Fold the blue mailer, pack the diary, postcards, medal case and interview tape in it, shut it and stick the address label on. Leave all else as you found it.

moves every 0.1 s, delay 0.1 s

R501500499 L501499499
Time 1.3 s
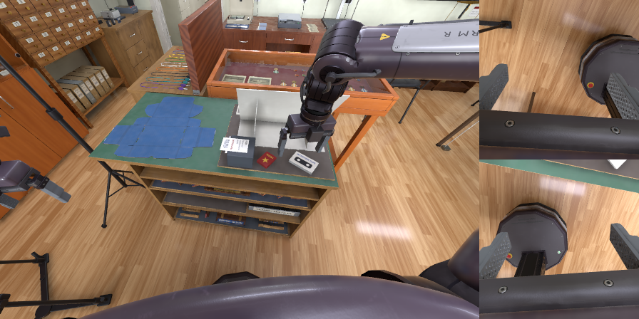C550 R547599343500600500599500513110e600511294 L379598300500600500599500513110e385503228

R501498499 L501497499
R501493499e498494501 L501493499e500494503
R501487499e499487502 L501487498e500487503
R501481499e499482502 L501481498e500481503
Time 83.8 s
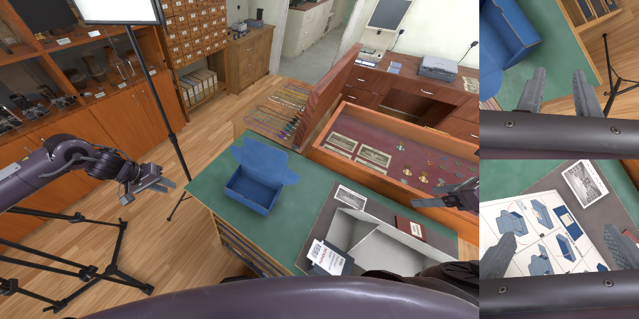C550 R635614314477591536590506542097e617506233 L440634330546587518415549481030e375565252

B473466565
B476470559
B479476548
B484483535
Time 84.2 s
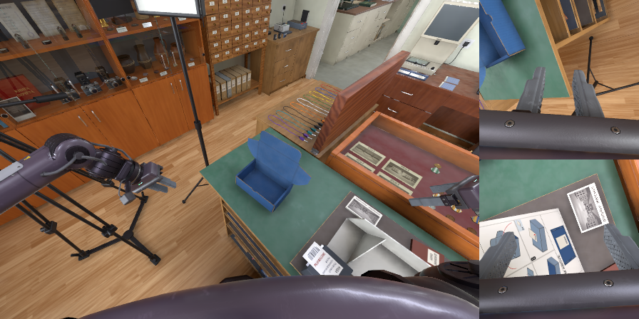C550 R634614314477591535590506542097e617506234 L439634331546587517415549481030e375565250

B491490521
hold
hold
hold
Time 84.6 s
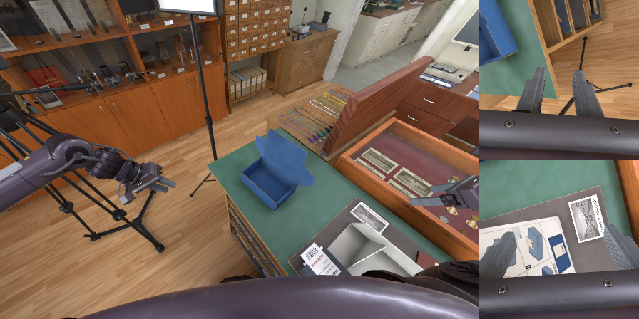C550 R634614315477591535590506542097e616506234 L439634331546587518415549481030e374565254

hold
hold
hold
hold
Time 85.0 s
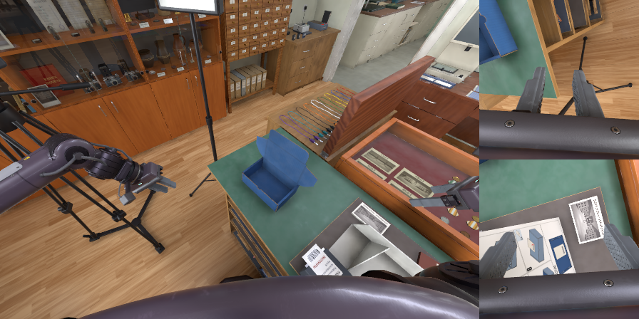C550 R635614314477591535590506542097e617506232 L440634330546587517415549481030e375565252

hold
hold
hold
R499500499 L499501499
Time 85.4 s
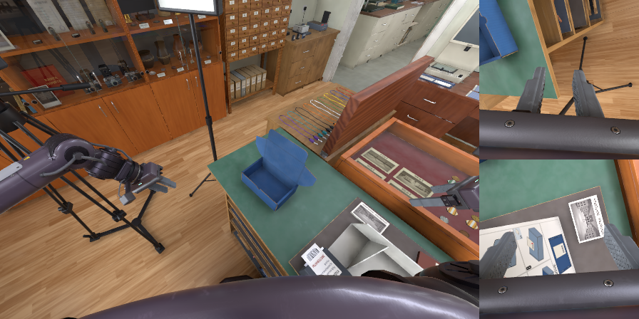C550 R635614314477591535590506542097e617506233 L439634331546587517415549481030e375565252

R500505498e500507501 L499506498e500507501
R500514498e500516501 L500514498e500516501
R499520498e500521501 L500519499e501522501
R499520499e501522501 L499520499e501522501
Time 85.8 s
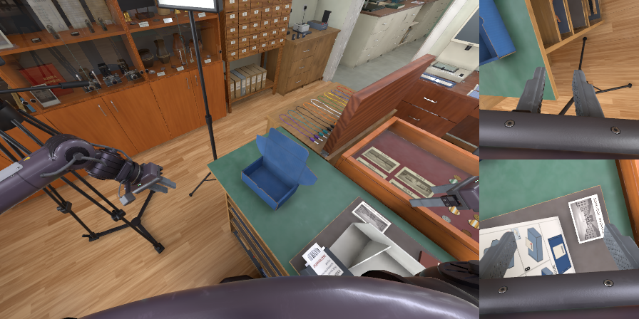C550 R635614314477591535590506542097e617506233 L439634331546587517415549481030e375565253

R499517499e500520500 L499518499e500519501
R499510499e500513501 L499511499e500512501
hold
hold
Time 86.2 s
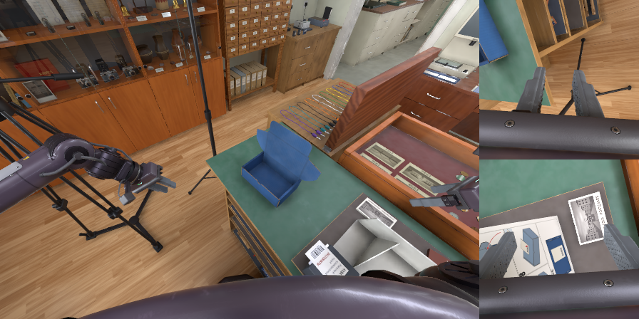C550 R635614314477591535590506542097e616506232 L439634331546587517415549481030e374565252

hold
hold
hold
R514508490500497498500 L500500499
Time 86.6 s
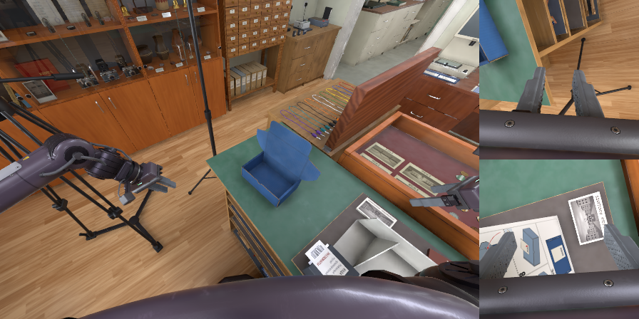C550 R635614314477591535590506542097e617506233 L439634331546587517415549481030e375565252

R528517481499494496500
R537524475498492494500
R542528472497491493500
R543531470496490493500
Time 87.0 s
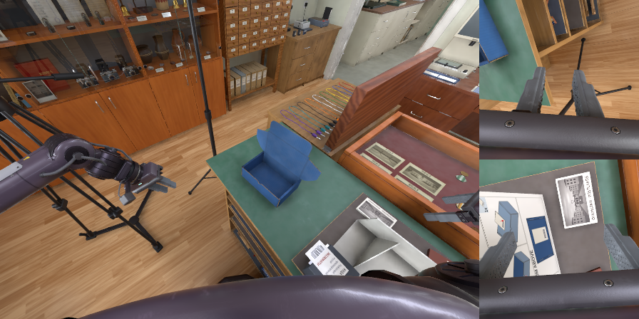C550 R648622306480593531586501551097e619508236 L440634331546587517415549481030e375565252

R541533470495491492500
R538534469494492492500
R536535469493492492500
R534538468492493493500
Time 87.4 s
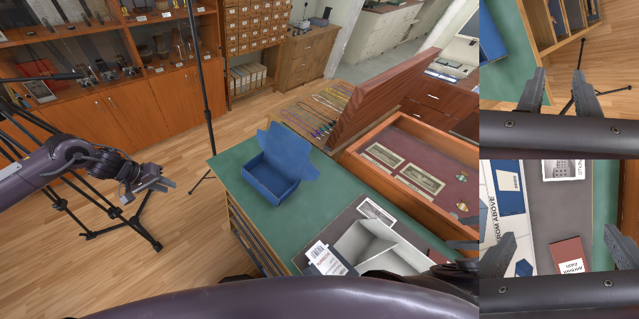C550 R666638293487597521578497563097e624516244 L439634331546587517415549481030e374565252

R532540469491493493500
R527544471491493493500
R521546475491493493500
R512540483493495494500
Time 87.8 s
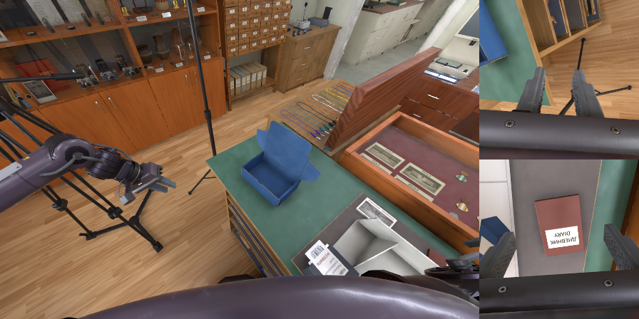C550 R680657280495600506570499572097e628530252 L439634331546587517415549481030e374565252

R505528491495497496500
R500513497
R499503498
R499499499500500499500
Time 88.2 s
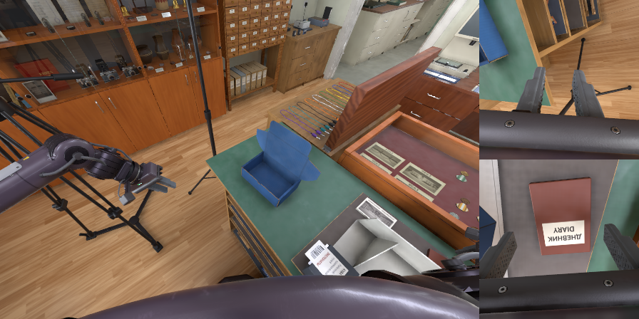C550 R682667276499600500566500575097e630542255 L439634331546587517415549481030e374565252

hold
hold
R501506501
R503513502
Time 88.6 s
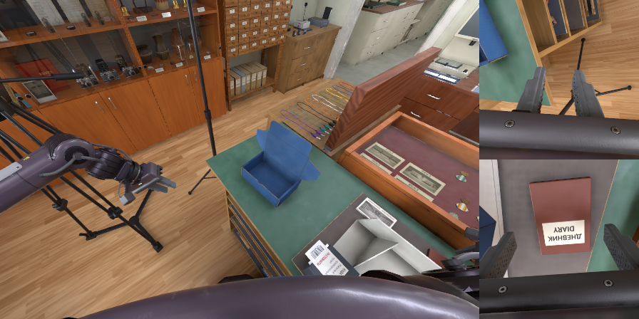C550 R682668277500600500566500575097e630542255 L439634331546587517415549481030e374565252

R502517501
R500518500
R499516499
R499512499
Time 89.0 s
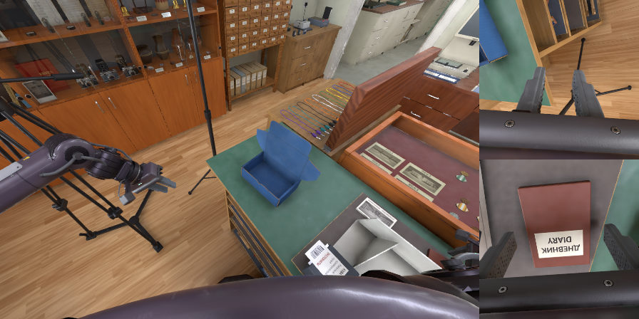C550 R683676277500600500566500575097e630550256 L439634331546587517415549481030e374565252

R499508499
R499505499500500500470
R499502499
R500500499
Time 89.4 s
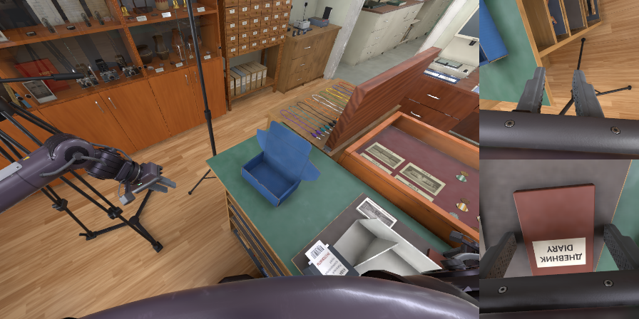C550 R683680277499600500566501575097e630555256 L439634331546587517415549481030e374565252

hold
hold
hold
hold
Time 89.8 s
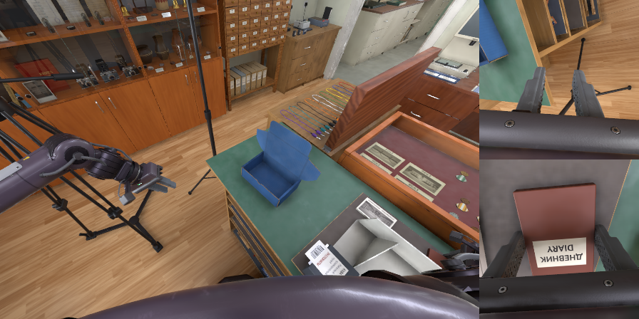C550 R683680277500600500566501575074e630556256 L439634331546587517415549481030e374565252

hold
R499498498
R499493498
R499486499
R499477499
R498471500501500501500
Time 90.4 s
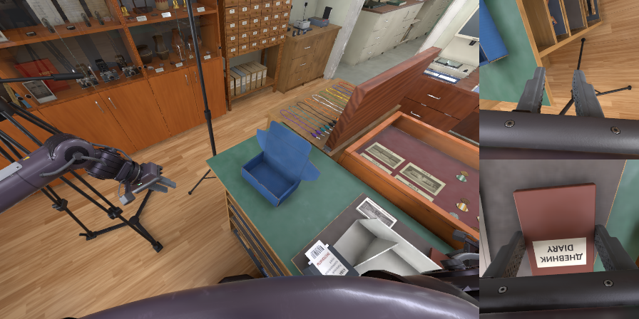C550 R683676277500600500566500575074e630553256 L439634331546587517415549481030e374565252

R496470504505502510500
R492475512510503519500
R488485521510503522500
R482495528508503521500
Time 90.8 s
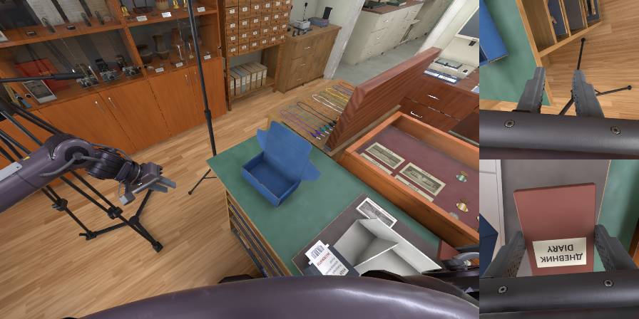C550 R681664281481598509568506573074e631546256 L439634331546587517415549481030e375565252

R479499531507503519500
R479498529505502514500
R479497527502501508500
R480496523501500506500
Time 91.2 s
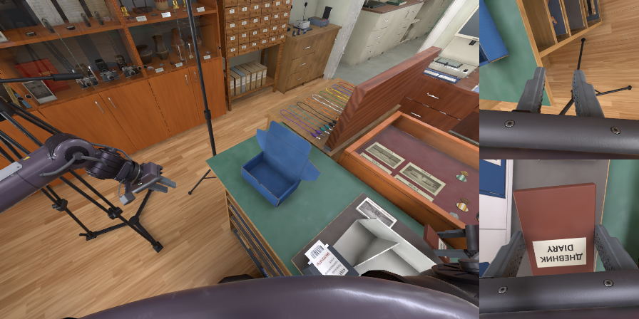C550 R671664296457588518568518571074e628560260 L439634331546587517415549481030e374565252

R480496522501500506500
R478496525499500504500e495505519
R473493529498499502500e494500520
R470490531497499502500
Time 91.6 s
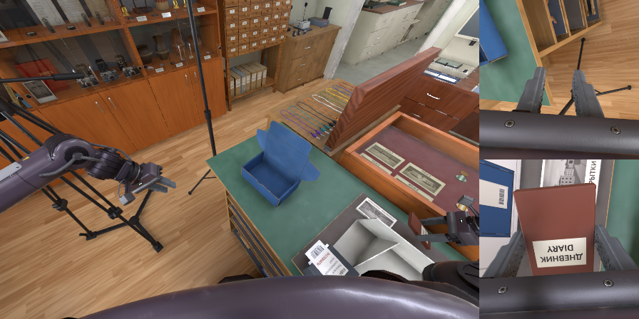C550 R661662309451586517566523572074e627561267 L439634331546587517415549481030e374565252

R463486533497500500500
R455482535497500498500
R450476532497499497500
R448473529497499496500
